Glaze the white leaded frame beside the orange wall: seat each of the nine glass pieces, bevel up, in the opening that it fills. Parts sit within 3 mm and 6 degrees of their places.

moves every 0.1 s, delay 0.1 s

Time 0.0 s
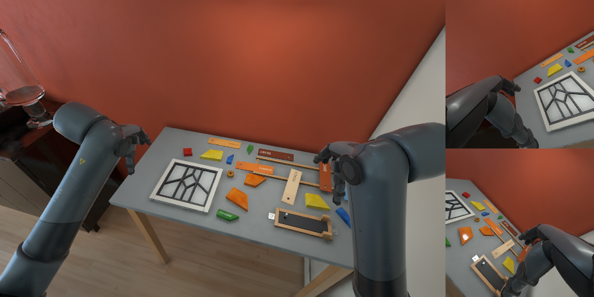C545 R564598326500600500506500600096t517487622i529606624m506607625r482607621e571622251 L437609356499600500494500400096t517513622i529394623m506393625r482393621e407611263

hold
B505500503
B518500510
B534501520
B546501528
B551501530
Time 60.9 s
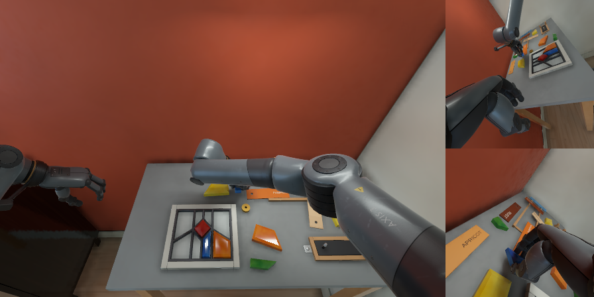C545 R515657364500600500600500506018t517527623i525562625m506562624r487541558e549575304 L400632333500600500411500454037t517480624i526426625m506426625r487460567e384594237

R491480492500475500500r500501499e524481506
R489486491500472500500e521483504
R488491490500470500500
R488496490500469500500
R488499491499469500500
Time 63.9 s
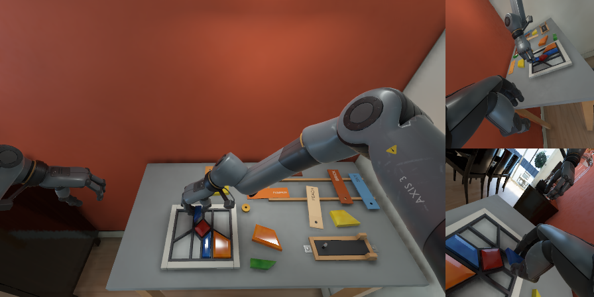C545 R478656337500600500400500498018t517527623i525562625m506562624r487542557e558547309 L400632333500600500411500454037t517480624i526426625m506426625r487460567e384594237

L500500500
R499502499500500499500
R499507499
R499510499500500499500
R500511499
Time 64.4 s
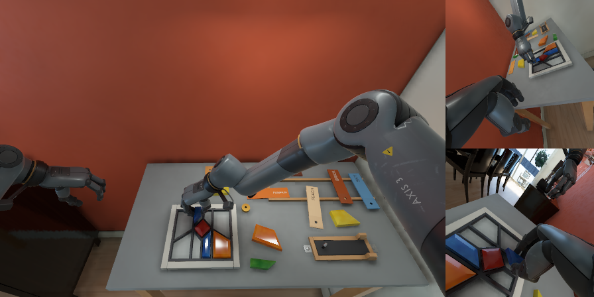C545 R478658337500600500400500498018t517527623i525562625m506562624r487542557e557548309 L400632333500600500411500454037t517480624i526426625m506426625r487460567e384594237

R500509500
R500507499
R500504499
hold
hold
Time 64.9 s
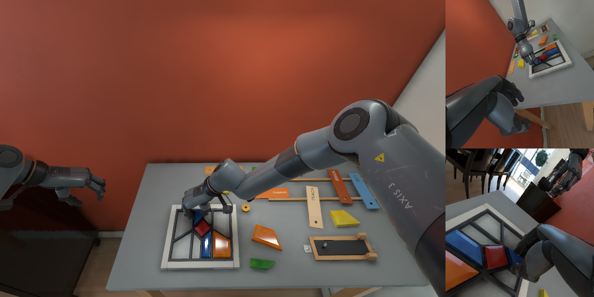C545 R478662336501600500400501498018t517527623i525562625m506562624r487542557e556551309 L400632333500600500411500454037t517480624i526426625m506426625r487460567e383594237

Rt501512497m500496499r500501500 Lt500502500i500498500m500498500
R500499500t500505499i500497499m500498499 L501500499500501500500
Rt500499500i500501500m500500499r500499500 L509501497500504500500
R500497500t500499500m500501500r500499500 L520503495500509500500
R500491500t500499500i500502500m500502500 L535506491500517500500
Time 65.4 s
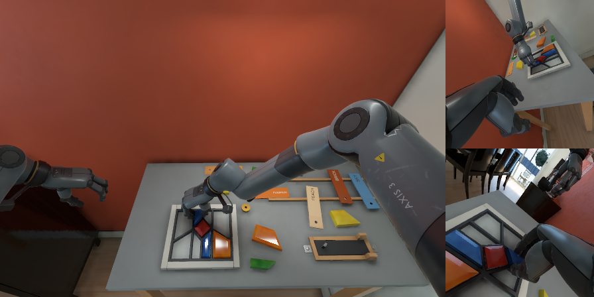C545 R478662336501600500400501498020t517526623i525562625m506562624r486542557e556551309 L402632333500600500410500457040t517482624i526425625m506424625r487460567e384594237

R502484500t500498500i500502500m500503500 L548507488500523500500
R510479500500504500500t500496500i500505500m500505500 L557508486500527500500
R520477501500508500500t500493500i501510500m500509500r500499505 L561509485500529500500
R534482502500514500500t500496500r500498506 L563510484500530500500
R546489502500519500500r500498506 L563510484500531499500
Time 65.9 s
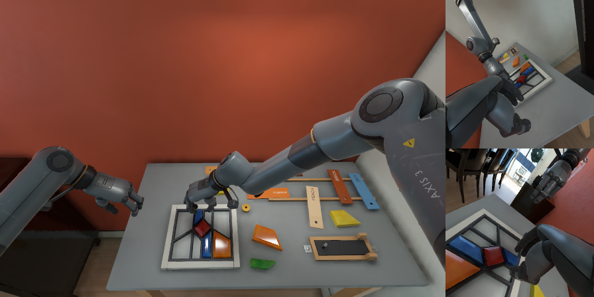C545 R484652337501600500400501507033t517521623i526571625m506570624r487541559e562543309 L431637325500600500400500504041t517482624i526425625m506424625r487460567e386597243

R554496502500523500500r500500505 L563509484500530499500
R558499503500525500500r500501504 L563509484500530500500
R559497502500525500500 L562510483500530500500
R558494502500525500500i500499499 L562510483500530499500
R558491503500525500500r500500501e545498465 L562510483500530499500e536515536
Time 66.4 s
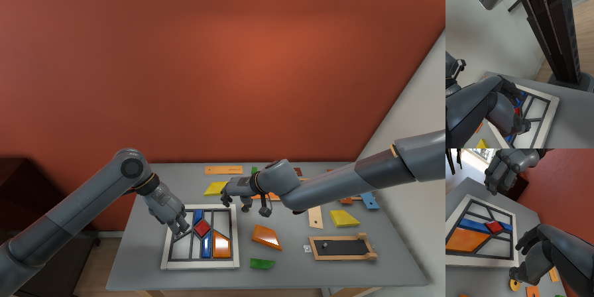C545 R511650338501600500411501545037t517520623i526574625m506573624r487540566e593544298 L461642317499600500415500553041t517482624i526425625m506424625r487460567e394602261

R559489503499525500500e538494464 L561509483501530499500
R559488503499525500500e534492462 L562508483501530499500e540502542
R559488502500525500500e530492461 L562507483500529500500e544495544
R559488503500525500500e525491462 L562504483500529500500e549489545
R559488503500525500500e520491463 L561502483500530499500e555485541
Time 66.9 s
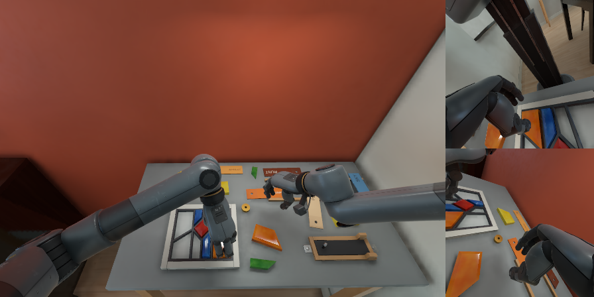C545 R546643339500600500446500584037t517520623i526573624m506573624r487540567e614541277 L498648307499600500463500593041t517482624i526424625m506424625r487460567e416605283

R559488502500525500500e516491465 L558506483500529499500e558481536
R559488503500525499500 L554511484500526500500e560484524
R558488503500525499500 L541513488501520500500e550487514
R557487503500525500500 L528511491501514499500e535488509
R555487502500524500500 L513506496500507499500e517492505
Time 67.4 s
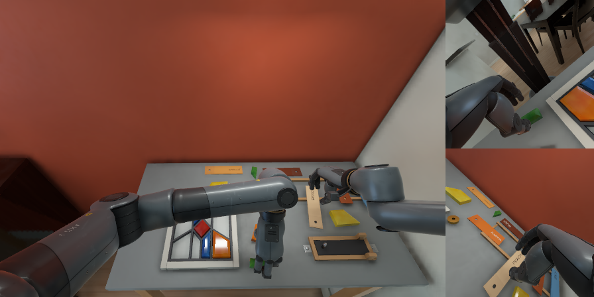C545 R575637341500600500486500599037t517520623i526573624m506573624r487540567e622536258 L524652300499600500507500600041t517482624i526424625m506424625r487460567e447597299

R551488502500522499500 L503502499e505497501
R540491502500518499500
R527494502500512499500
R513498501500506499500
R504499501
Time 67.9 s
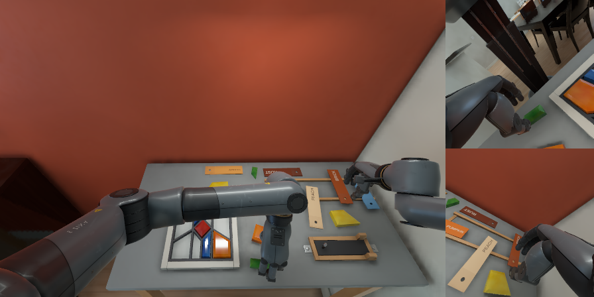C544 R600632342499600500523500597037t517520623i526573624m506573624r487540567e624534248 L527654299499600500513500599041t517482624i526424625m506424625r487460567e452595300

hold
L500500500
R499500499
R500500499
L499504501t500495500i500505500m500505500e499498502
L498513503e498495504
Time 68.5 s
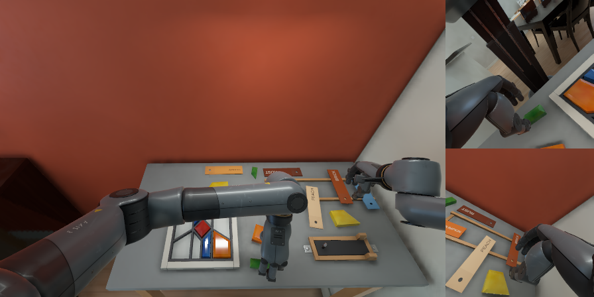C545 R601632342500600500524500597037t517520623i526573624m506573624r487540567e624534248 L528654299500600500513500599041t517482624i526424625m506424625r487460567e452595300

L497519504501499499500t500495500i500505500m500505500e499496503
L497519502t500496500i500505500m500505500e500500500
L498514501t500496500i500505500m500505500
L500508500t500496500i500505500m500505500
Lt500496500i500505500m500505500
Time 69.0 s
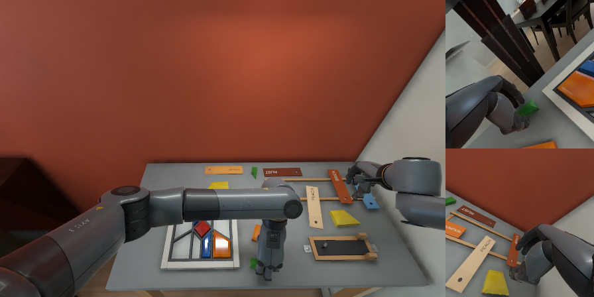C545 R601632342500600500524500597037t517520623i526573624m506573624r487540567e624534248 L526662300500600501512499599026t517475624i525432625m506432625r487460567e452594301

R499500501 L500501500t500496500i500502500m500505500
R499500501 L499501500t500496500i500499500m500499500
Lt500496500m500498500
Lt500495500
Lt500498500i500501500m500502500
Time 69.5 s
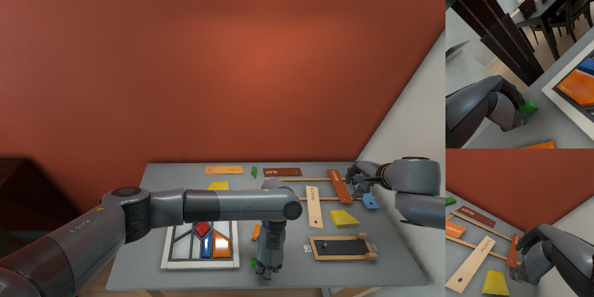C545 R601632342500600500524500597037t517520623i526573624m506573624r487540567e624534248 L526663300500600501512499599018t517469624i525434625m506435625r487460567e452594301

Lt500494498i500504499m500505499r500500498
Lr500500497
Lt501493498i500504499m500504499
L500497500r500500497
L500491500t501495499r500499498
L497484501499497500500i500502500
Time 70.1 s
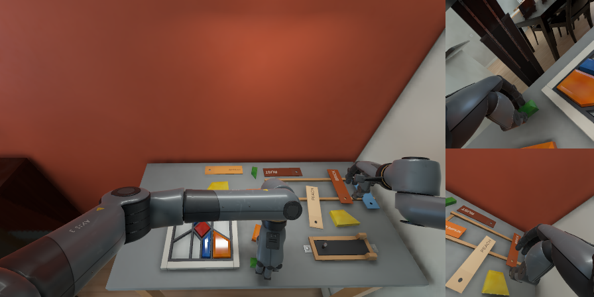C544 R601632342500600500524500597037t517520623i526573624m506573624r487540567e624534248 L526663300500600501512499599011t517465623i525438624m506438624r487460564e452594301

L493477502499493500500t500498499i500502500m500502499r500499499
L487475503499487500500t500497499i500502500m500503499r500500498
L479477505498481500500t499501502i500502501m500503501r500501505
L473484507497476500500t499502502i500502501m500503501
L471492507496472499500t499501502i500503501m500503501
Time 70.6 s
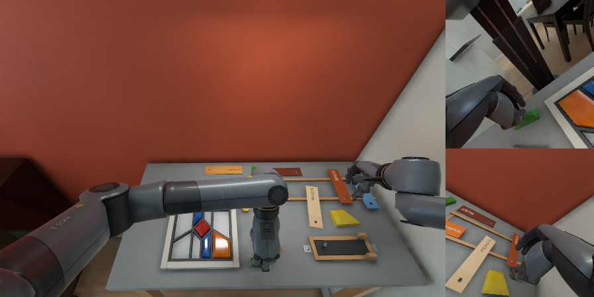C544 R601632342500600500524500597037t517520623i526573624m506573624r487540567e624534248 L521651301500600499493501600003t517461622i525441624m506442624r487459562e440592302

L470498507496470499500t500496500i500505500m500505500
L475500506497476499500i499506500m500505500
L488500503t500498499i500502499m500501499
R501500499 Lt501493497i500505498m500503498r500500498
Lt501487495i499507497m500505497r500500497
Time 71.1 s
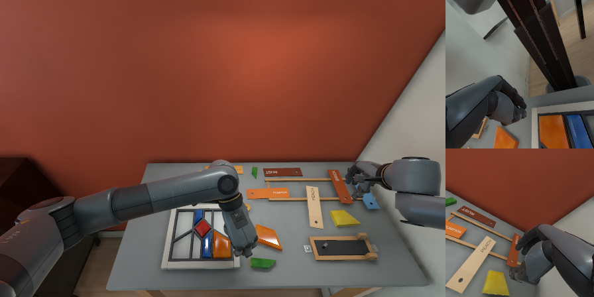C544 R601631342500600500524500597037t517520623i526573624m506573624r487540567e625534248 L508649304504600495452506588000t517459623i524446625m506447624r487460567e419594295

Lt501487496m500506498r500500497
L500500500500500500500t501496499i500503499m500501500r500500497
Lt501499500i500502499m500499500r500500497
L501500499500501500500t501500500i500501500m500499500
L506502498501506500500t500507501i501494501m500492501r500500501
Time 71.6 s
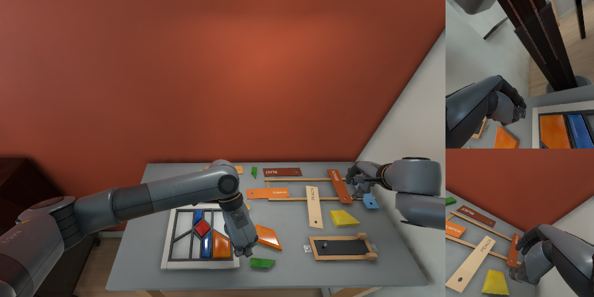C545 R601632342500600500524500597037t517520623i526573624m506573624r487540567e624534248 L508649304503600495453506588000t517457623i524446624m506448624r487460562e419594295

L513505497501512501500t500518501i502483501m500485501r500500504
L520509494502519501500t500523501i502481500m500482501r500500505
L526511492503524501500t500518500i502484499m500483500
L529511491503526501500
L528509492503525501500
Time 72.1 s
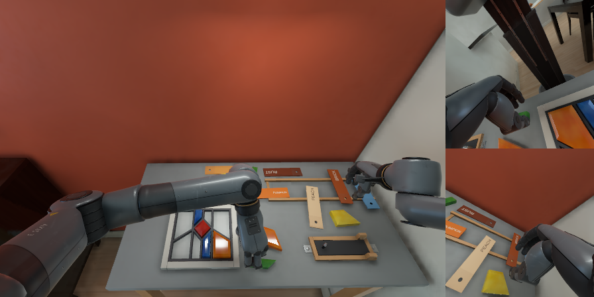C545 R601632342500600500524500597037t517520623i526573624m506573624r487540567e624534248 L515652302502600496473504596028t517476624i526430625m506432625r487460566e433594300

L521508494502520500500i500499500
L514506495502513500500
L506503497501506500500
hold
hold
